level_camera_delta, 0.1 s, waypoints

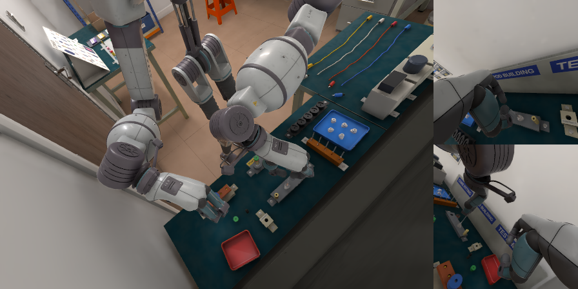R -135 506 109, 30 92 -27, 86 -38 -34, 14, tips 24 34 133, 26 82 135, 8 54 93. L 77 566 216, 12 99 -3, -96 12 24, 0, tips 25 -43 131, 27 -71 134, 9 -54 91. Camera 1470, -21 83 51, 97 24 0

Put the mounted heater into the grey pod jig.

R500500499500500500501t500499500i500501500m500500501 L500518500500500500504t500502501i499495502m500499503
